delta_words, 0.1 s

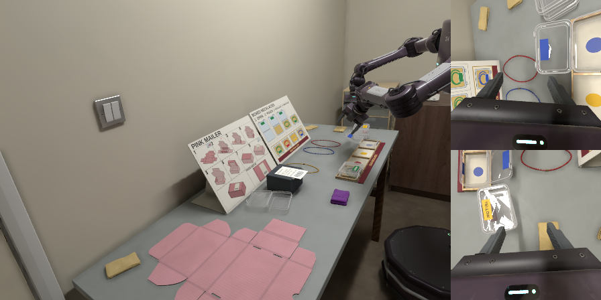R 709 497 1642, -31 87 -39, -82 -3 57, 78. L 585 482 1408, -20 79 58, 55 58 -59, 84. Base. Camera 605, -4 36 93, 99 11 0

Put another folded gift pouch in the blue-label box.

R left 13 down 5 away 47 ccw 1 tipright 1 L left 20 down 14 near 15 tipnear 9 cw 3 tipright 2 close 40 B500500500
